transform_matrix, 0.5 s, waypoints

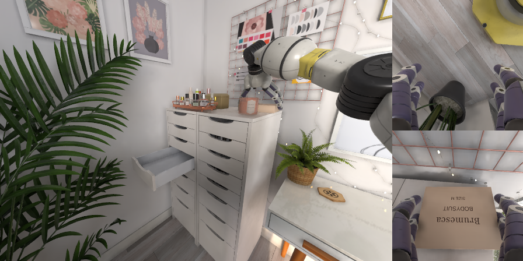R 968 -645 1210, 39 -50 -77, -79 -61 0, 202, tips 29 -117 234, 29 118 234, -29 126 230, -29 -126 231. L 345 314 336, 26 -2 -97, -95 16 -26, 202, tips 29 117 235, 29 -116 235, -29 -116 235, -29 116 235. Camera 183 -21 1264, 94 -22 -26, -23 -97 0
right matrix: 0.468 -0.792 0.393 0.968 -0.610 -0.611 -0.504 -0.645 0.639 -0.004 -0.769 1.210; gripper: 0.202; thumb: 0.029 -0.117 0.234; index: 0.029 0.118 0.234; middle: -0.029 0.126 0.230; ring: -0.029 -0.126 0.231
left matrix: -0.161 -0.952 0.260 0.345 -0.987 0.162 -0.019 0.314 -0.024 -0.259 -0.966 0.336; gripper: 0.202; thumb: 0.029 0.117 0.235; index: 0.029 -0.116 0.235; middle: -0.029 -0.116 0.235; ring: -0.029 0.116 0.235

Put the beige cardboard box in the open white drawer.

right matrix: 0.467 -0.794 0.389 0.968 -0.612 -0.608 -0.507 -0.645 0.639 -0.001 -0.769 1.211; index: 0.029 0.118 0.233; middle: -0.029 0.103 0.239; ring: -0.029 -0.102 0.239
